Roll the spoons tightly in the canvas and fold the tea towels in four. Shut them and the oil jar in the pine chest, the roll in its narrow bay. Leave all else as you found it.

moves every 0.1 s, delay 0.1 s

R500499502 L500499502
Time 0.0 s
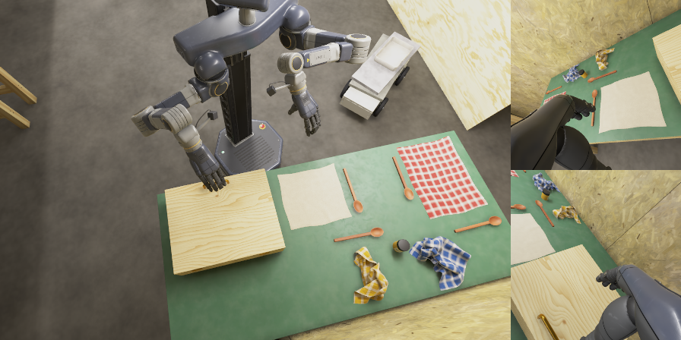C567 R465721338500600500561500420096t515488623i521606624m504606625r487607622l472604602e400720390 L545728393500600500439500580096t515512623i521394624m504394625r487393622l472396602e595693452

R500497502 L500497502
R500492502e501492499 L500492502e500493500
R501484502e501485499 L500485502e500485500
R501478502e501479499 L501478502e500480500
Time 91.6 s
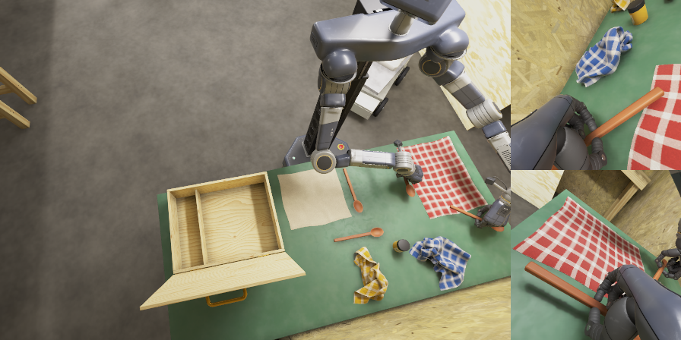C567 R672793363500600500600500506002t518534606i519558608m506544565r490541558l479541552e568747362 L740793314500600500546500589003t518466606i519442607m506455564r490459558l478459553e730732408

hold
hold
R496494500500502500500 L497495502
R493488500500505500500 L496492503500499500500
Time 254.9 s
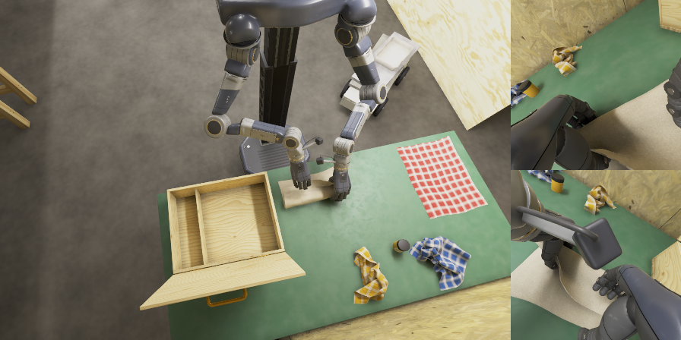C567 R556784358516598514524509403059t515509625i521583626m504584626r487584622l472585609e463736395 L587797345487599494476503597040t515481624i521426626m504426625r488425622l472423609e629744442

R495496488497500500500t500505500i500498500m500498500
R495497488497500500500t500500499i500499500m500499500
R496499488497500500500t500506499i500496500m500498499
R496499488497500501500t500499500i500499500m500500499
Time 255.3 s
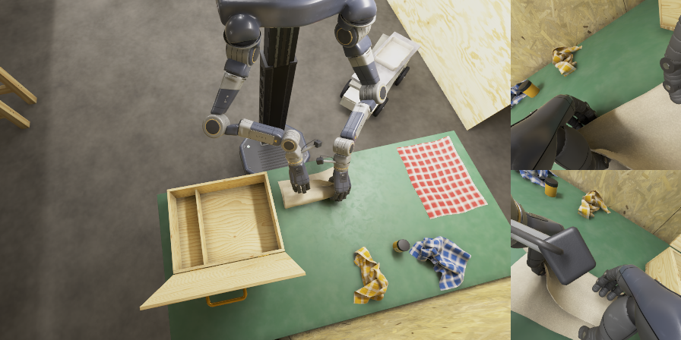C567 R554783353516598510524506403056t515511624i521582625m504582626r487583622l472585609e462735394 L587797345487599494476503597040t515481624i521426626m504426625r488425622l472423609e629744442

R495498488497500501500i500501500
R495498488497500500500t500498500m500501500e497495496
R495499488497500500500i500501500
R496500488497500500500 Lt500500501
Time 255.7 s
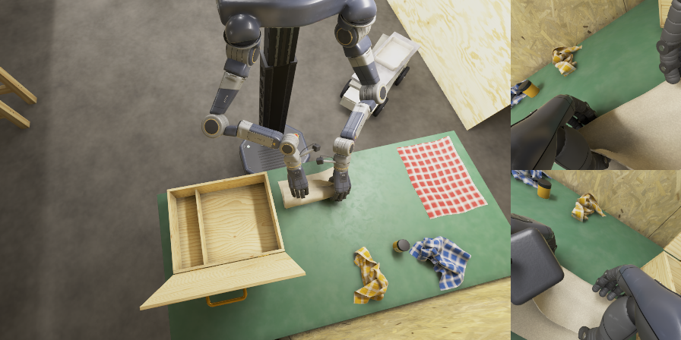C567 R552783347516599506524502403056t515511624i521582625m504582625r487583622l472585609e462733393 L587797345487599494476503597040t515481624i521426626m504426625r488425622l472423609e629744442

R496500488497500500500
R495501488
R495502488498500500500
R495502488
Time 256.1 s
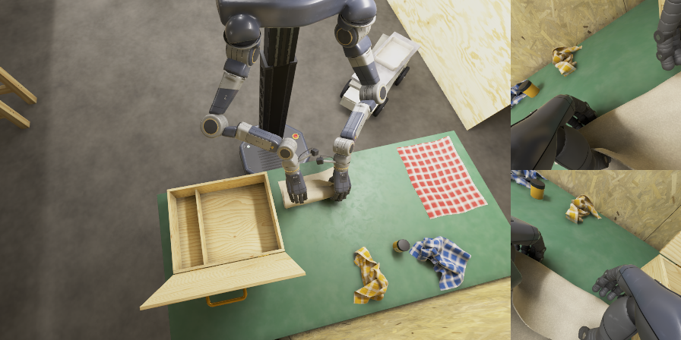C567 R550784341515599503524499403056t515511624i521582625m504582625r487583622l472585609e461733393 L587797345487599494476503597041t515481625i521426626m504426625r488425622l472423609e629744442

R495502488498500501500
R496501490 Lt500500499
R498501494499500500500
R499500498
